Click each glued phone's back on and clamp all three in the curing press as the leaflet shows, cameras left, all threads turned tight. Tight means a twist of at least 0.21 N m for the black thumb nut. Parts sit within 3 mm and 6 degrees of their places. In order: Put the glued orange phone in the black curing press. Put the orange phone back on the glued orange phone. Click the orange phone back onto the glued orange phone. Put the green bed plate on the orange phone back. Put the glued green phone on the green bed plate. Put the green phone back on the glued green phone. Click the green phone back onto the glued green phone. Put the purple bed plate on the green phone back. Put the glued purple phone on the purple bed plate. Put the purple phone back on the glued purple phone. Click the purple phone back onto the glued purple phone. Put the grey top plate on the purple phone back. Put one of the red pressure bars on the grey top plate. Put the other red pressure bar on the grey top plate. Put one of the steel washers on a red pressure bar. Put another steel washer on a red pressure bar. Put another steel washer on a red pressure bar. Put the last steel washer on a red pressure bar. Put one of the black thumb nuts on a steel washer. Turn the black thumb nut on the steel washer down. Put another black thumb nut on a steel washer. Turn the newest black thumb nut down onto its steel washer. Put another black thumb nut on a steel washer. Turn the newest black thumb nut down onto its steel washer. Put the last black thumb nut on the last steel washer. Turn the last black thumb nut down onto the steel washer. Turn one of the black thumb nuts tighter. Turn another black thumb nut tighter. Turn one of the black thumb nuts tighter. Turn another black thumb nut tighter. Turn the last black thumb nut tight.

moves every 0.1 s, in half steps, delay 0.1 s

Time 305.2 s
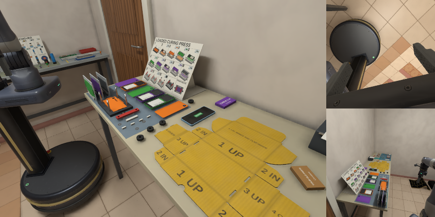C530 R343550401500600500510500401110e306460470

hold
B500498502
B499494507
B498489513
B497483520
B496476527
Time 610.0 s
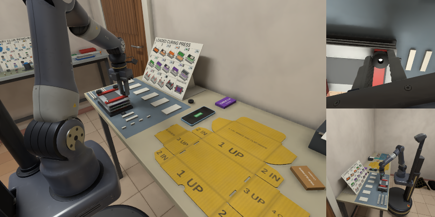C530 R449592443500600500585500447027e434487374

R500498497500616500500
R500498497500618500500
R500498497500616500500
R500498497500616500500
R500498497500616500500
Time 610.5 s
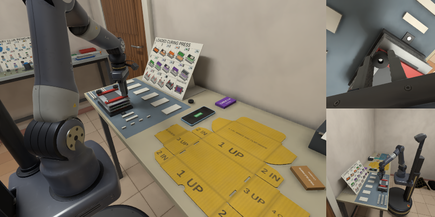C530 R449592443500600501482501402027e434487374

R500498497500616500500
R500498497500614500500
R500498497500614500500
R500498497500608500500
R500498497500568500500
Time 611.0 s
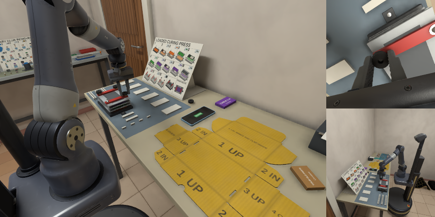C530 R449592443501600500405501470027e434487374

R500498497500524500500
hold
hold
R500498497500500500510
hold
hold
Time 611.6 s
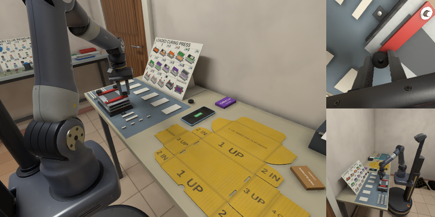C530 R449592443501600500401501489028e434487374

hold
R501478498500480500500
R504440498500448500500
R520430498500424500500
R547454497500416500500
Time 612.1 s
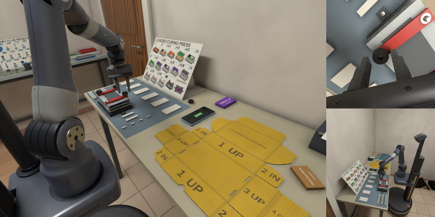C530 R449587443501600500404501472037e433486371

R574486499500416500503
R589504500500416500500
R596510498500414500500
R598512499500414500500
R596512498500416500500
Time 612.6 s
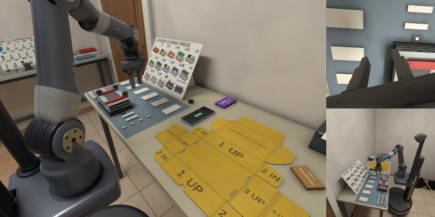C530 R468582442500600500452501412040e440487372

R596512498500416500500
R595512499501416498500
R595512499501416498500
R596512498500414497500
R595512499500416497500
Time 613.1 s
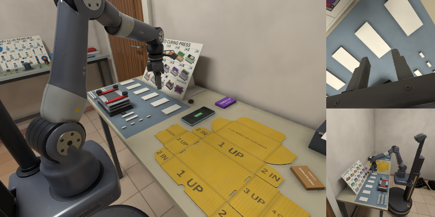C530 R495585442500600500529500404040e453493378

R595512499500416500500
R595512499500416500500
R593514498501416498500
R592516499501416498500
R577534499500432500500
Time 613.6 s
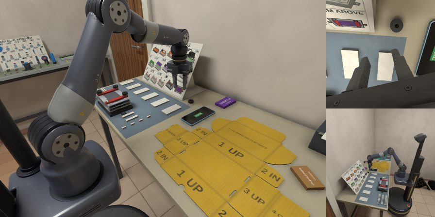C530 R518589442500600500584500446040e467503383

R541562498498462499500
R515562497500484497500
R501532498501494498500
hold
hold
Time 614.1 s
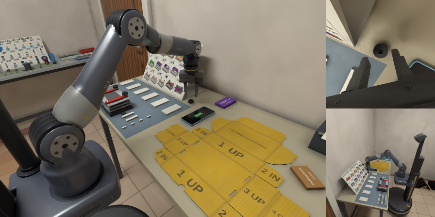C530 R532601442500600500599500486040e476512387

R500498497
hold
R500512497500500500496
R500536497
R500546497
R500540497
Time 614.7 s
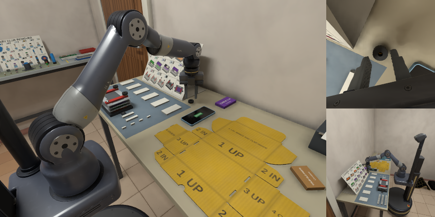C530 R532605442500600500599500486036e477513388

R500524497
R498510499
R498502499500500500493
hold
hold
